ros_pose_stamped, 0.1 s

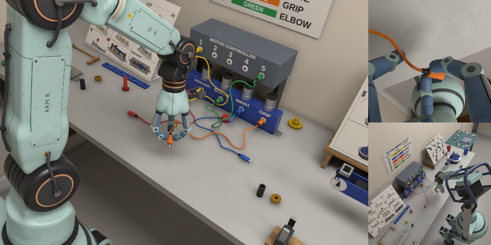R 301 -76 97, -12 -10 -99, -77 -62 16, 33, tips 0 -48 147, 12 1 140, -13 1 139. Base. Camera -253 -500 729, 63 44 -64, 62 -78 8
pose: {position: {x: 0.3006, y: -0.0757, z: 0.0971}, orientation: {x: 0.898, y: -0.432, z: -0.033, w: 0.073}}
gripper: {position: 0.0328}
thumb: {thumb_x: 0.0000, thumb_y: -0.0480, thumb_z: 0.1467}
index: {index_x: 0.0125, index_y: 0.0014, index_z: 0.1399}
middle: {middle_x: -0.0126, middle_y: 0.0010, middle_z: 0.1392}
base: {forward: 0.0000, left: 0.0000, turn_left: 0.000}

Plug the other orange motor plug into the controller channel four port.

pose: {position: {x: 0.3031, y: -0.0741, z: 0.1111}, orientation: {x: 0.898, y: -0.432, z: -0.035, w: 0.074}}
gripper: {position: 0.0092}
thumb: {thumb_x: 0.0000, thumb_y: -0.0360, thumb_z: 0.1377}
index: {index_x: -0.0002, index_y: -0.0002, index_z: 0.1330}
middle: {middle_x: -0.0005, middle_y: 0.0000, middle_z: 0.1325}
